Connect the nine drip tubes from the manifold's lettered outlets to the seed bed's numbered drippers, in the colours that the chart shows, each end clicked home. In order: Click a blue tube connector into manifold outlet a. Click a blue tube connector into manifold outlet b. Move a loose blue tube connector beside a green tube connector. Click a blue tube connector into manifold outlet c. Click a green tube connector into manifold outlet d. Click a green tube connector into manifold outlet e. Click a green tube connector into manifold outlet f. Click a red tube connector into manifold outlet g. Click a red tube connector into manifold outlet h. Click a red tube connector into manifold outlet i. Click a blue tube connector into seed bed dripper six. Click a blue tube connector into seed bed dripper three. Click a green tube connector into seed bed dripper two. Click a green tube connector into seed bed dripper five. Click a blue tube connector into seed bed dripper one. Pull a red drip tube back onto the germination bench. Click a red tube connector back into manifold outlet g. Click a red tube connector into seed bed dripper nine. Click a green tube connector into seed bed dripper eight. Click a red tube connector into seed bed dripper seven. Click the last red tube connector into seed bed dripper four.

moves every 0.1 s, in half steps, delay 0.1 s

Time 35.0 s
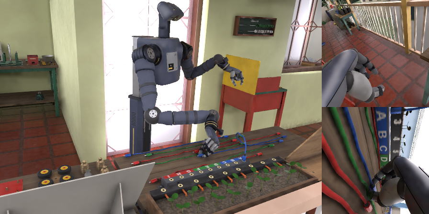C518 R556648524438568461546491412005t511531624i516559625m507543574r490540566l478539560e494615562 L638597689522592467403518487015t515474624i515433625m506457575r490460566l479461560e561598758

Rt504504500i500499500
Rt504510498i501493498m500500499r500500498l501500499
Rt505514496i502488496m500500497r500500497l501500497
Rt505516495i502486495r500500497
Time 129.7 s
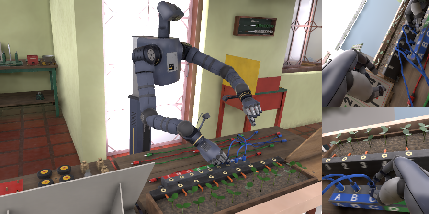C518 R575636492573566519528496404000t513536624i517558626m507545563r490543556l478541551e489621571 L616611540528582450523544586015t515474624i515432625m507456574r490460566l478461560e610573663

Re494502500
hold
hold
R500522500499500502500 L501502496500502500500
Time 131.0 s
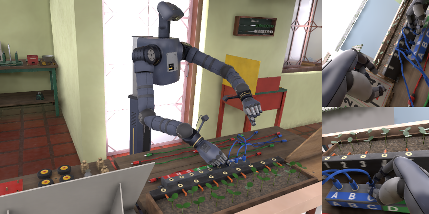C518 R575638492574566514528489405000t517537623i517558626m507545563r490543556l478541551e486622572 L616611540528582450524545586015t515474624i515432625m507456574r490460566l478461560e610573663

R501508498510500506500t501524490i504473487
R501502498511500503500t501508498i501490497
R501500498508500500500t501499500i500501500
R499500498t501498500i500502500
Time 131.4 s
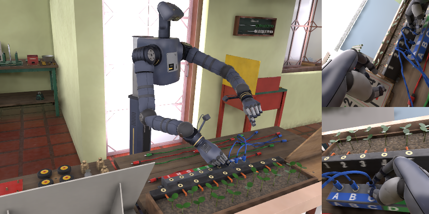C518 R575638492573566518528496404002t515535624i517559626m507545563r490543556l478541551e487621571 L616611540527582450524545586015t515474624i515432625m507456574r490460566l478461560e610573663

R500500500502500499500t501498500i500504500
Rt501497500i500504500
Rt499491500i499508499m500498503r500498503l501499504
Rt499492500i499506499m500499503r500498506l501499503
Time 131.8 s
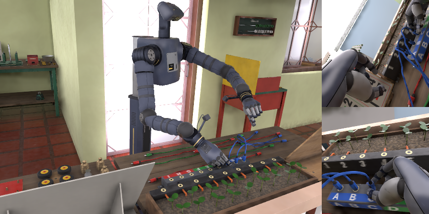C518 R575638492573566519528497404007t517532624i517563626m507545563r490543556l478541551e487621571 L616611539527582450524544586015t515474624i515432625m507456574r490460566l478461560e610573663

Rt499495500m500498508r500499504l501498506
Rt499499500i499501500m500499507r500500502l500500503
Rm500500506r500500502l500500503
Rm500501503l500500502
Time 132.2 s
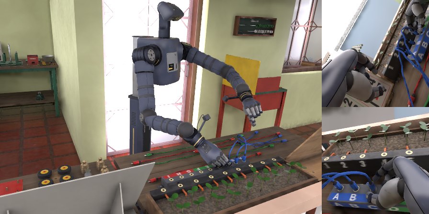C518 R575638492573566519528497404015t515525624i515569625m507543571r490541561l478540557e487621571 L616611539527582450524544586015t515474624i515432625m507456574r490460566l478461560e610573663

Ri500499500r500500502
Rm500500502r500500502
Rr500500502l501500501
R498498499r500500502
R491490498 L496500499499502502500
R483478498499500502500r500499501l500500501 L491500496498504507500
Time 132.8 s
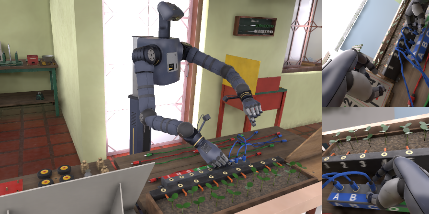C518 R575638492573566519528497404015t515525624i515568625m507543574r490541565l479539559e487621570 L616611539527582450524544586015t515474624i515432625m507456574r490460566l478461560e610573663

R471464499496500509500r500499501 L486500493496508509500
R461452500492500519500 L483500492494510510500
R447448504491500527500 L483500490492508510500e503474487
R439450510488500534500 L480500489493508512500e495496489
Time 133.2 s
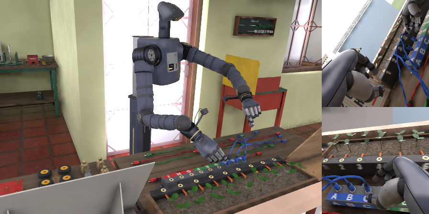C518 R569631491568572517528496404015t515525624i515568625m507543574r490540566l479539560e484620569 L613611538520582446526548584015t515474624i515432625m507456574r490460566l478461560e611568662

R434456515487500537500 L478500487495508512500
R431462520487500537500 L476498488494508510500
R428470523487498537500 L476502488494510510500
R427476528487498537500 L479500489492510510500
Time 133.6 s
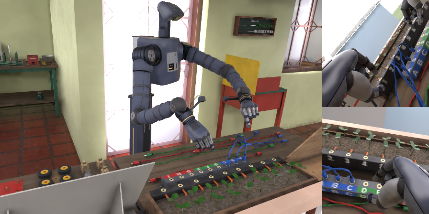C518 R554621494547588509529494404015t515525624i515568625m507543574r490540566l479539560e475618565 L608611535509581442526554580015t515474624i515432625m507456574r490460566l478461560e608573660

R427484530487500538500 L481502491493510512500
R428488532487500538500 L483500492494508510500e479528491
R426494532487500537500 L488500495494506508500e485520491
R426500534489500536500 L495500497496506507500
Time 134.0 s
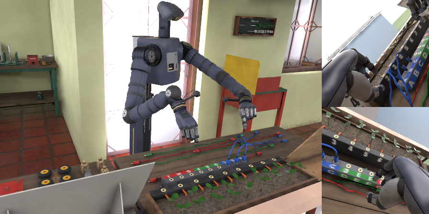C518 R536617500521598499531493405015t515525624i515568625m507543574r490540566l479539560e464616563 L603612532498578438527560575015t515474624i515432625m507456574r490460566l478461560e602582658

R427506536489500538500 L496502499497504505500
R429510537487498538500
R429516537487498538500
R429522537487500537500
